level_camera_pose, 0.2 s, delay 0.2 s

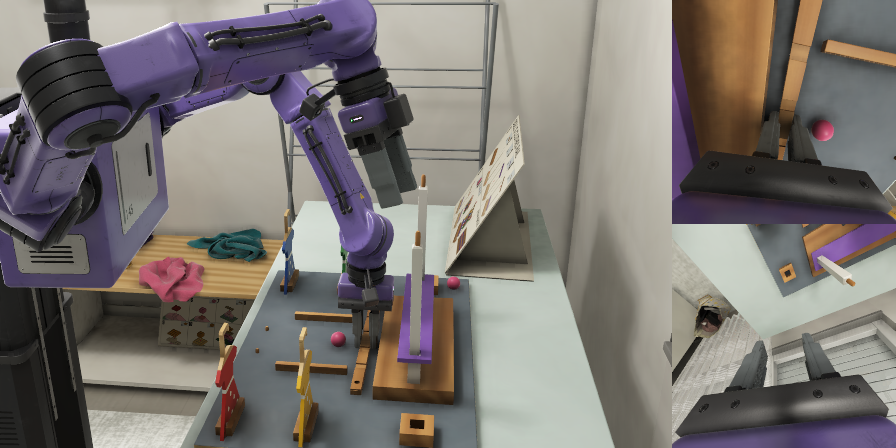R 74 326 921, 31 94 -13, 39 0 92, 50. L 45 714 1204, 0 100 0, -99 0 15, 17. Base. Camera 740, -1 37 93, 100 1 0
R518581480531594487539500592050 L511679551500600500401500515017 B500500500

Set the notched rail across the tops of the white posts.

L511668551500600500401500515000
